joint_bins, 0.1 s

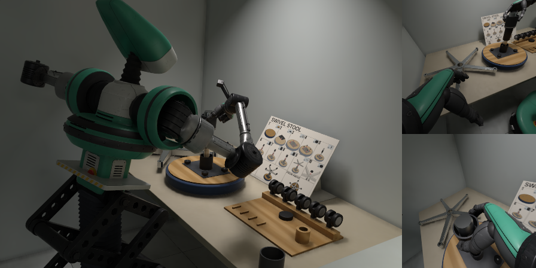R joints 67 27 -43 98 72 -61 44, 572 53 292, -25 70 -67, 94 35 1, 61, tips 15 9 124, 24 84 125, 6 85 125, -10 42 56, -22 42 51. L joints 79 110 -79 88 147 -68 -45, 371 524 229, -15 -46 -88, -96 29 0, 96, tips 15 12 123, 21 -106 124, 4 -106 125, -12 -107 122, -28 -104 102. Torso joints 143. Base. Camera -778 -1106 761, 71 64 -29, 68 -73 5

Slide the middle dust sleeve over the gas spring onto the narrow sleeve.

125 129 126 128 128 131 126 123 128 128 128 128 128 128 128 128 128 128 128 128 128 128 128 128 128 128 128 128 128 128 255 128 128 128 128 128 128 128 128 128 128 128 128 128 128 128 128 128 128 128
